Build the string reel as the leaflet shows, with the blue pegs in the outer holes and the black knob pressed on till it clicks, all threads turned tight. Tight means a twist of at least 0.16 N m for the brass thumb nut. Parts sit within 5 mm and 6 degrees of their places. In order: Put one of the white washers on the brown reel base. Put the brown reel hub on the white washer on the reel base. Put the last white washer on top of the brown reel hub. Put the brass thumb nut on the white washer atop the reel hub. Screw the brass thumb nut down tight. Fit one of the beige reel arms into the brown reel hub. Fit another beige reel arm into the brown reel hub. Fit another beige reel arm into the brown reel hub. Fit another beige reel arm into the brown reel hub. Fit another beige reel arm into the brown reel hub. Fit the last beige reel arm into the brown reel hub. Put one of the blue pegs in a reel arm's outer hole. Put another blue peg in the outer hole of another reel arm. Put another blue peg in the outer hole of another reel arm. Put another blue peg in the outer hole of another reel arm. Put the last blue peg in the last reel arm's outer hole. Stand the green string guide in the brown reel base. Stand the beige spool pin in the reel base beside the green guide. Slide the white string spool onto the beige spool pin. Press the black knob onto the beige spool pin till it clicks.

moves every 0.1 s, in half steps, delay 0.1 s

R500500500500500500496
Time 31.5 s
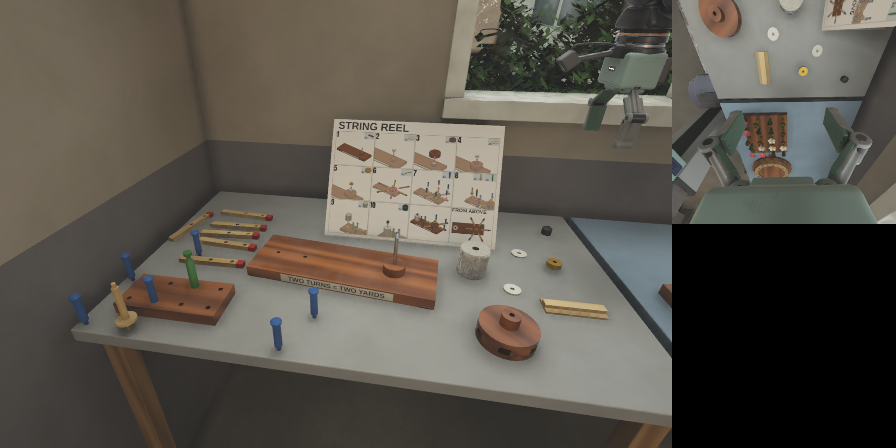C530 R612543406500600500515500599096e619493383

R500508503
R498520509500502500483
R498546520500508500500
R496574531500518500466
R495602544500536500500
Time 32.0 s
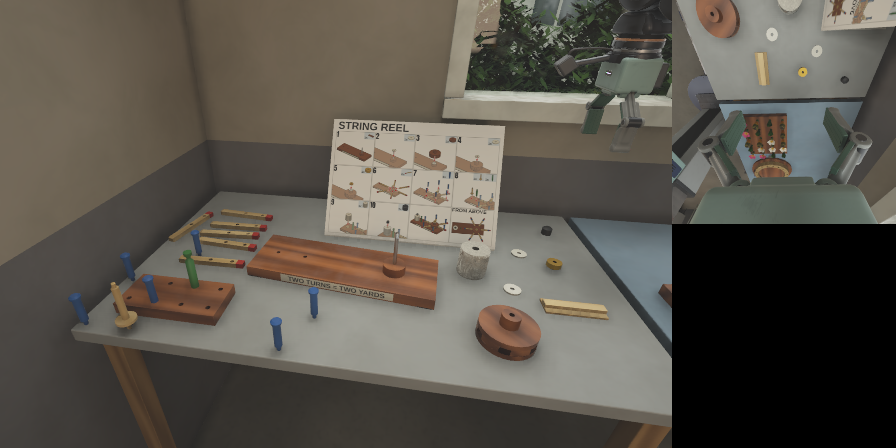C530 R612546407500600500516500599096e619496384

R491626554500558500460
R491638560500576500480
R490644561500586500500
R491644563500590500500
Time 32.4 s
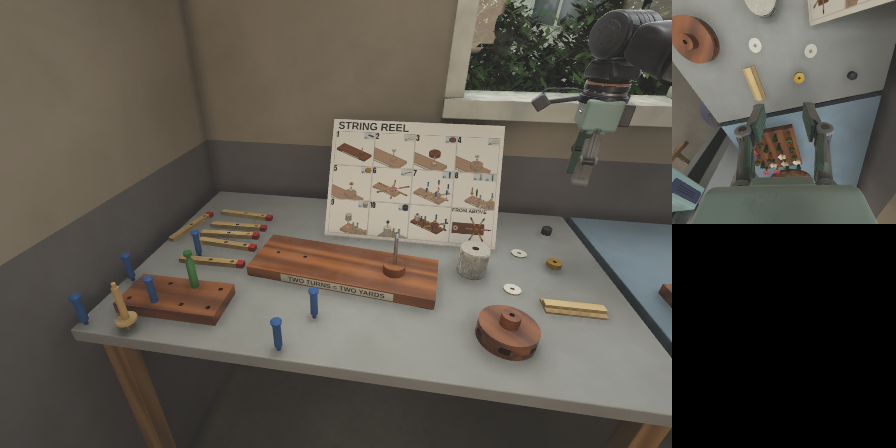C530 R611567416500600500547500588049e618517394

R490644561500592500500
R491642560503588500500
R490640558503584500500
R492628553503568500500
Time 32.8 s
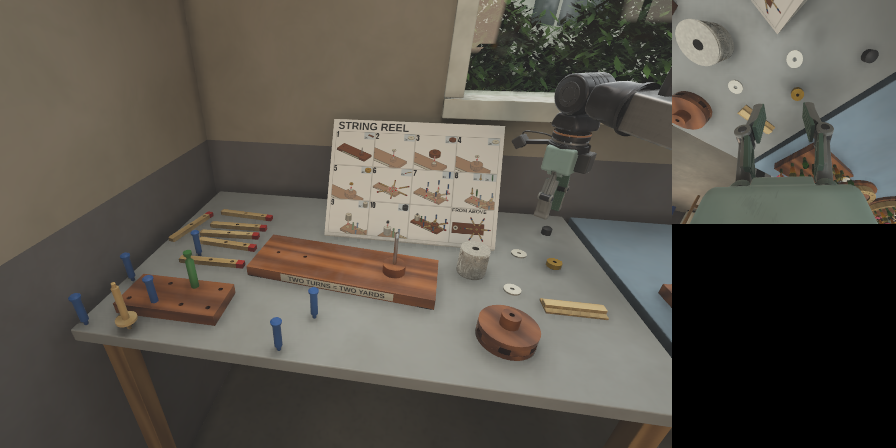C530 R609588425500600499581500559049e616532401

R494612548500550500500
R496588537500528500500
R497562527500514500500
R496538516
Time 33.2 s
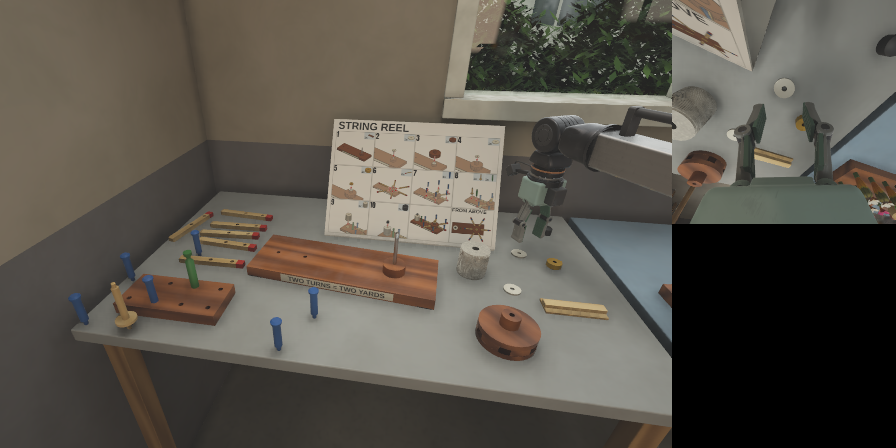C530 R608607433500600500595500530049e615549409

hold
hold
hold
hold
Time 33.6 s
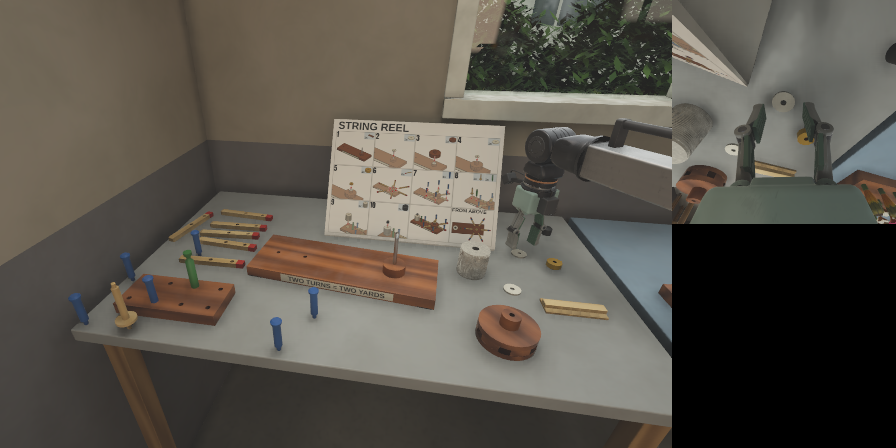C530 R608612435500600500596500528049e615554411

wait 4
R500514500
R500528500
R500538500
R500536500
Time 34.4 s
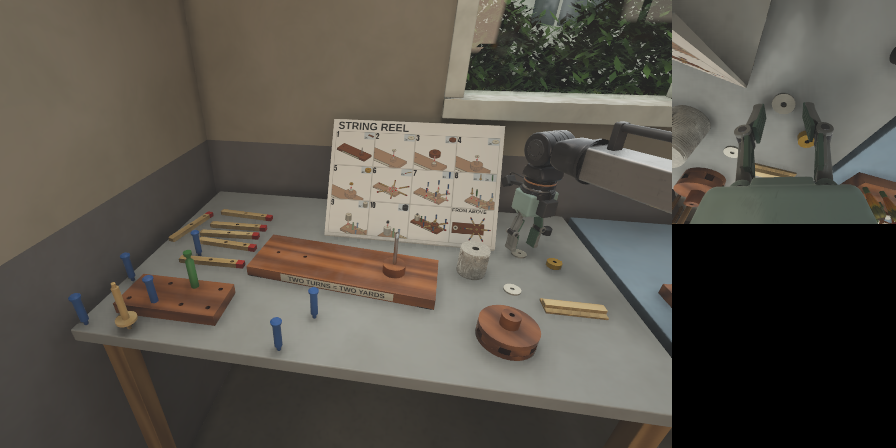C530 R608614435500600500596500528049e615555411

R500526500
hold
hold
R500500500500502500476
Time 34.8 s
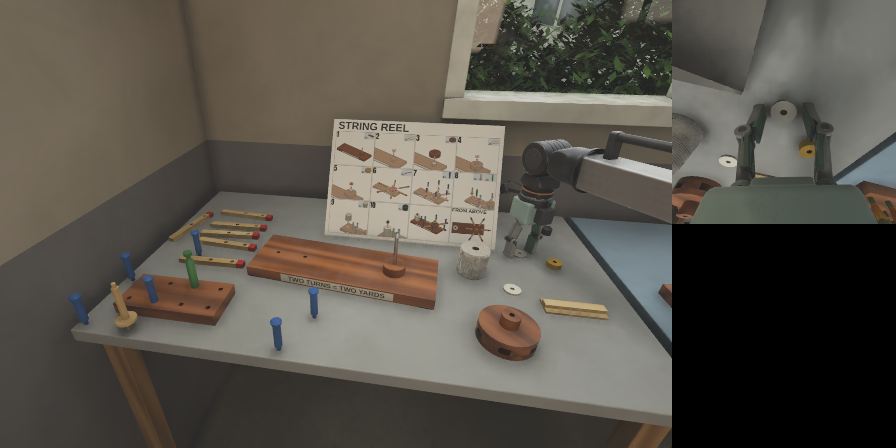C530 R608618435500600500596500528049e615559411

hold
hold
hold
hold
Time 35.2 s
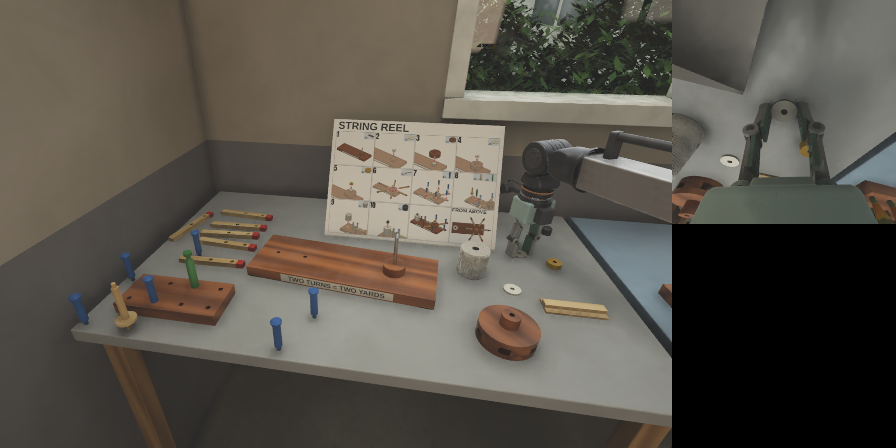C530 R608618435500600500596500527033e615559411

R500502500
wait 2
R499488499
R494470497500498500500
R470440491
R441420484500494500500
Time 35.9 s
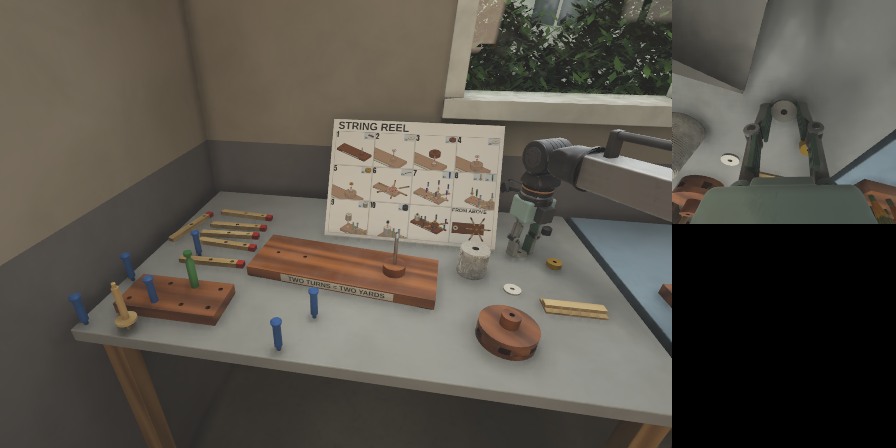C530 R608617435500600500596500528033e615558411

R405412476500490500500
R381416470500484500500
R362428464500480500500
R352436460500476500500
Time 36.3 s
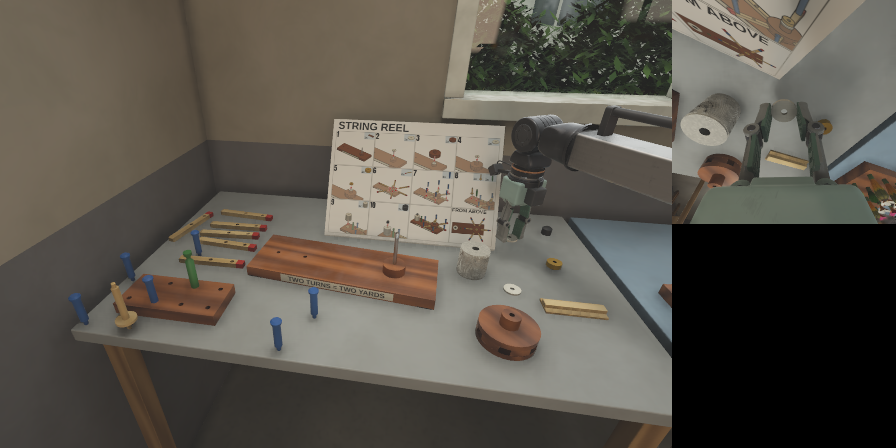C530 R595603432500600500595500532033e604546408

R348446459500474500500
R347450457499474501500
R347454457499474501500
R345456456499476501500
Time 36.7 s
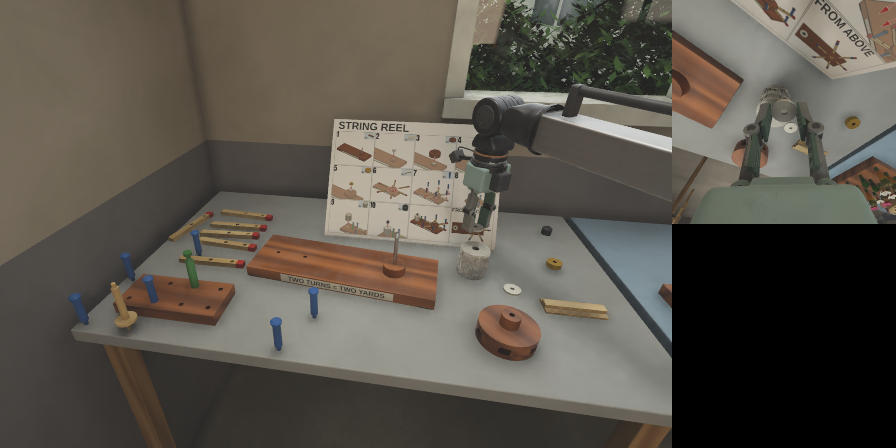C530 R568593424500600500589499547033e576536401

R345456456500476500500
R347460457500478500500
R360466461500482500500
R380472466
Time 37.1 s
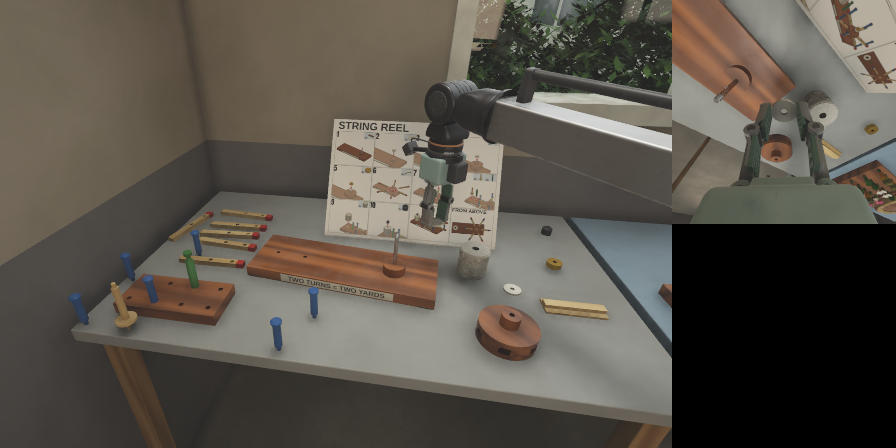C530 R546586418501600500582499557033e559531397

R410480474
R440486483
R466492490
hold
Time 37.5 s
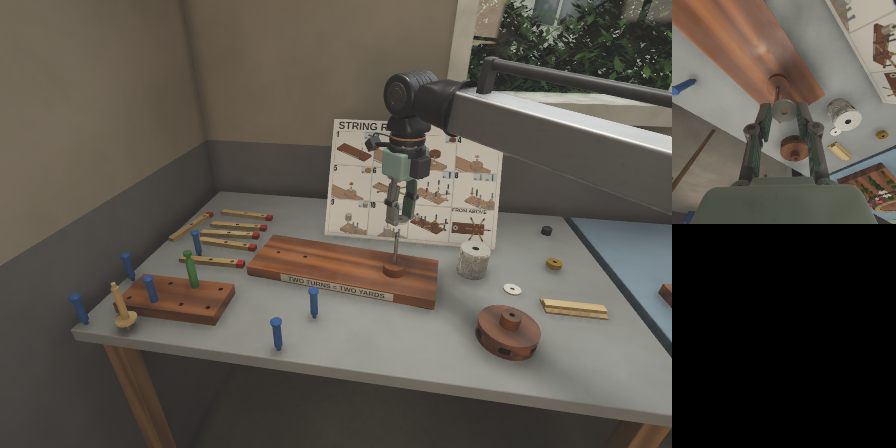C530 R529583413501600500580499560033e544528393

hold
hold
R500502500500498500500
hold
hold
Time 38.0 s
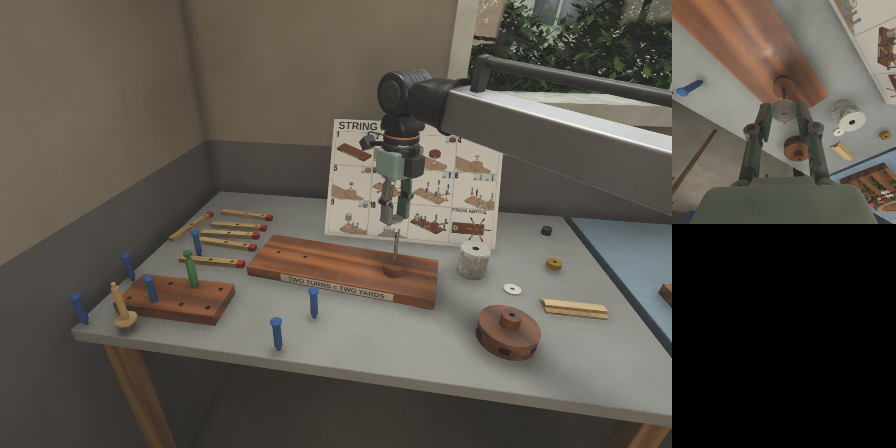C530 R527582413500600500580500560033e542527393

R500500500
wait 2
R501502499
R503504497
R504508496
R504510493
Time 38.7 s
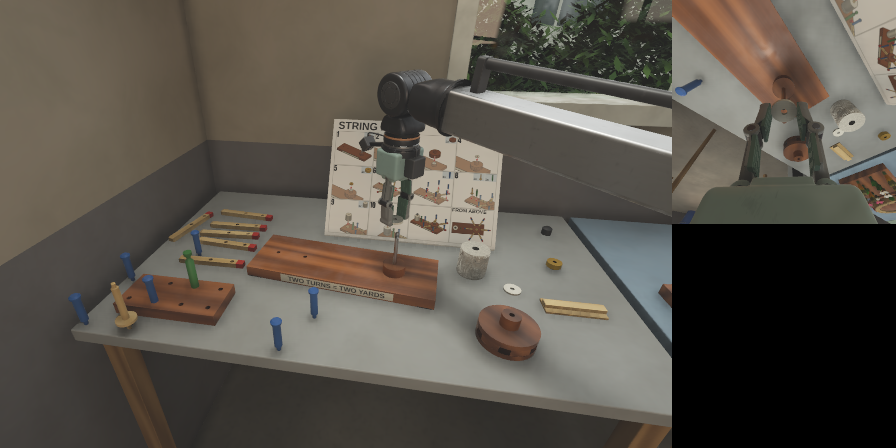C530 R527583412500600500579500561033e543528393

R504512493
R504512493
R505512494
R505512494
